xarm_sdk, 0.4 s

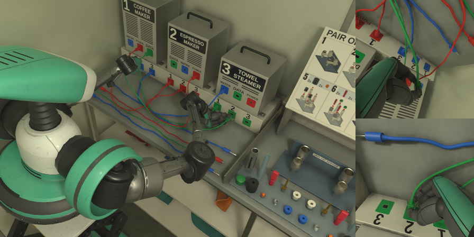R 685 -203 36, 83 -54 -17, -14 9 -99, 4, tips 15 33 124, 16 58 125, 7 45 63, -10 43 56, -22 42 51. L 579 293 170, 40 91 -11, -56 33 76, 3, tips 14 -35 124, 16 -60 126, 7 -45 63, -10 -43 56, -22 -42 51. Base. Camera -221 -588 983, 58 41 -71, 61 -79 4
right.set_servo_cartesian([684.6, -203.1, 36.5, -99.8, -0.2, -123.0])
right.set_gripper_position(34)
right.move_thumb(14.8, 32.9, 124.1)
right.move_index(15.7, 58.3, 125.4)
right.move_middle(6.5, 45.2, 63.0)
right.move_ring(-10.4, 42.6, 56.0)
right.move_little(-21.9, 41.5, 50.9)
left.set_servo_cartesian([578.8, 292.7, 169.5, 98.0, 40.1, 161.6])
left.set_gripper_position(22)
left.move_thumb(14.5, -34.8, 124.5)
left.move_index(15.8, -59.6, 126.4)
left.move_middle(6.9, -45.0, 62.8)
left.move_ring(-9.9, -43.0, 55.5)
left.move_little(-22.0, -42.4, 50.5)
base.move(0.0, 0.0, 0.0)

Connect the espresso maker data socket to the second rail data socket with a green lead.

right.set_servo_cartesian([694.6, -202.1, 36.6, -99.8, -0.2, -123.2])
right.set_gripper_position(0)
right.move_thumb(15.8, 42.9, 121.3)
right.move_index(17.2, 48.3, 121.9)
right.move_middle(6.5, 45.3, 63.2)
right.move_ring(-10.6, 42.8, 55.9)
right.move_little(-21.5, 41.5, 50.8)
left.set_servo_cartesian([579.1, 292.8, 169.3, 98.1, 40.1, 161.6])
left.set_gripper_position(0)
left.move_thumb(15.1, -45.7, 121.0)
left.move_index(17.6, -47.5, 122.6)
left.move_middle(6.8, -45.0, 62.8)
left.move_ring(-10.1, -42.8, 55.8)
left.move_little(-21.4, -41.9, 50.9)
